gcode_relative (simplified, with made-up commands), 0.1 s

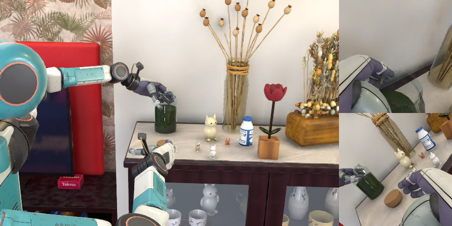R 345 446 68, -49 85 -21, 87 50 0, 93, tips 15 -15 119, 21 109 116, 4 111 120, -13 111 117, -28 107 95. L 398 763 116, 67 -32 -67, -42 -91 0, 93, tips 15 12 121, 21 -105 118, 4 -106 122, -12 -108 118, -28 -103 97. Camera 376 -735 579, 2 95 -32, 100 -2 2

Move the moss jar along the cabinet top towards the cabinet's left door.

T2 G91 G1 X0.0 Y0.0 Z0.0 A0.0 B0.0 C0.0 S91.2
T2 M100 (thumb) 0.0 -3.9 0.0
T2 M100 (index) -0.1 3.0 0.9
T2 M100 (middle) 0.0 3.0 0.0
T2 M100 (ring) 0.0 4.0 0.0
T2 M100 (little) 0.0 2.0 1.0
